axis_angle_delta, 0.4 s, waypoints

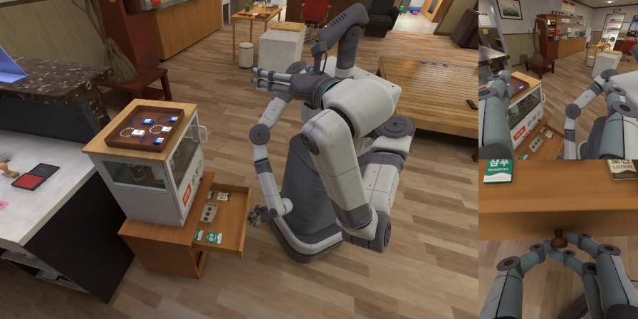R 451 -10 410, 52 -39 -76, -56 -83 5, 4, tips 0 -16 146, 12 17 147, -12 -6 140. L 484 138 1311, -5 -99 -12, -100 5 -2, 126, tips 0 75 145, 12 -74 147, -12 -74 147. Camera 807 577 1526, -31 -66 -69, -91 42 0

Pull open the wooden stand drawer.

right position: -1.3 0.8 3.3; rotation: -0.26 -0.46 -0.85 0.2; gripper: 2.1; thumb: 0.0 -0.9 -0.1; index: 0.0 0.9 -0.1; middle: 0.0 1.9 0.3
left position: 0.0 0.0 0.0; rotation: 0.78 -0.60 0.14 0.1
